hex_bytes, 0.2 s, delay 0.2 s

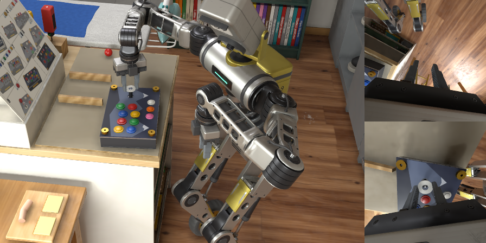R -149 1102 1480, 0 100 0, 93 0 37, 34. L 108 1055 1107, 0 100 0, 22 0 -97, 34. Base. Camera 2071, 2 65 76, 100 -4 0

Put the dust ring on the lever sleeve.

8007FF844800800800C92800800800800800800B05800800800
